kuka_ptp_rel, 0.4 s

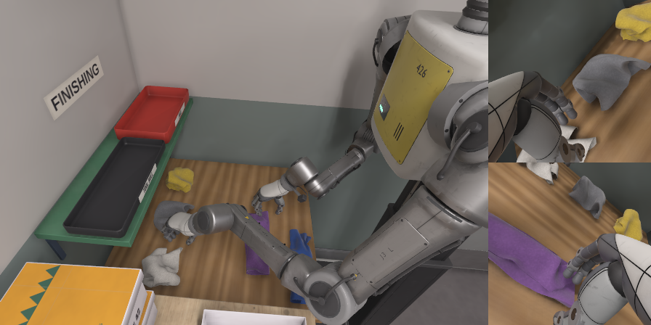R joints -14 14 -48 106 -26 -64 52, 362 -99 48, -7 0 -100, 100 0 -7, 49, tips 13 18 134, 25 83 135, 6 83 135, -11 84 131. L joints 22 15 -46 78 0 -45 34, 648 68 86, 14 0 -99, -91 38 -12, 36, tips 14 -25 134, 25 -77 135, 6 -77 135, -11 -78 132. Torso joints 938. Base. Camera 437 574 885, 3 -75 -66, -100 -8 4

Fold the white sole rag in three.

R: PTP_REL {A1 -0.29, A2 0.63, A3 -0.53, A4 6.03, A5 -3.65, A6 -1.74, A7 -0.35}
R: GRIP(39.3)
R: SET_thumb({thumb_x 1.0, thumb_y 5.6, thumb_z 0.0})
R: SET_index({index_x 0.0, index_y -5.1, index_z 0.0})
R: SET_middle({middle_x 0.0, middle_y -5.1, middle_z 0.0})
R: SET_ring({ring_x 0.0, ring_y -4.4, ring_z 0.0})
L: PTP_REL {A1 2.30, A2 -0.95, A3 -0.88, A4 -7.33, A5 2.47, A6 5.64, A7 -1.91}
L: GRIP(35.5)
